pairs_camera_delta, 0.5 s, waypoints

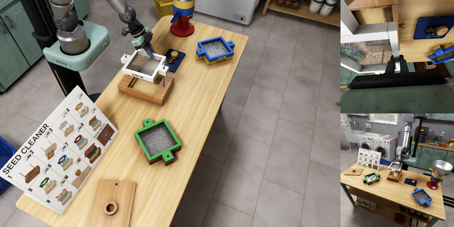R -88 -293 1262, 46 65 60, 37 -76 54, 12. Base. Camera 1052, 1 -57 -82

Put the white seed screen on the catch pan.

position x=-1 y=+35 z=+50 rotation rx=+0.5 ry=-0.2 rz=+0.1 grip=-12 | base forward=+0 left=+1 turn_left=+0.0
